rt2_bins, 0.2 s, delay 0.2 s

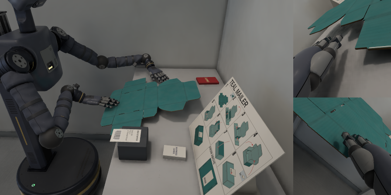R 356 -3 691, 35 4 -94, 93 14 35, 30, tips 55 104 75, 27 143 97, 5 155 100, -18 145 97, -40 122 87. L 667 273 718, 22 -36 -91, -47 78 -42, 30, tips 56 -104 74, 27 -144 96, 5 -153 102, -17 -145 98, -40 -122 87. Base. Camera 663 -1011 1380, -4 86 -51, 100 4 -1

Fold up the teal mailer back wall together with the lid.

0 128 128 128 128 128 128 177 128 128 128 128 128 128 127 128 129 128 128 128 128 128 128 128 128 128 128 128 128 177 128 128 128 128 128 128 128 128 128 128 128 128 128 128 128 128 128 128
